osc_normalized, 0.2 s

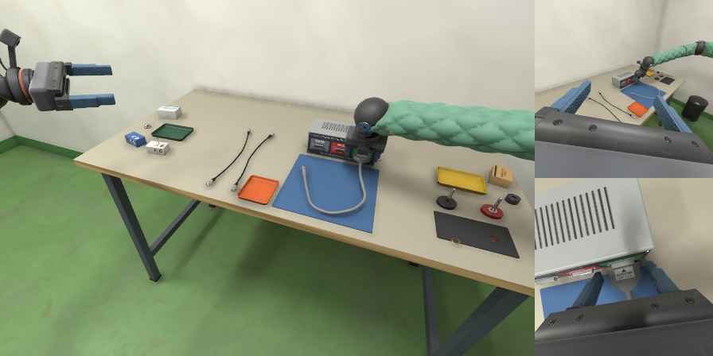R 932 -125 49, 48 -9 -87, -18 -98 1, 76. L 641 474 332, 59 -80 -10, -80 -56 -21, 110. Camera 146 21 526, 77 16 -61, 21 -98 0

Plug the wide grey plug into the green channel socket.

[-0.022, 0.003, 0.039, 0.000, 0.000, 0.000, -0.38, 0.003, 0.000, -0.001, 0.000, 0.000, 0.000, -1.00]
